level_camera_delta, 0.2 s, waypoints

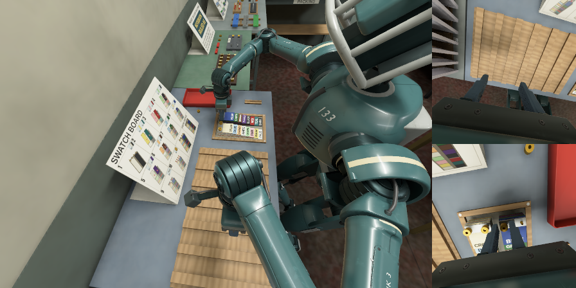R -6 662 683, 0 100 1, 6 -1 100, 23. L 21 484 151, 1 100 0, 13 0 99, 66. Base. Camera 1515, -4 79 61, 100 5 0

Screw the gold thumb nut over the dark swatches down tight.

R500500500500445500487 L500500500 B500500500
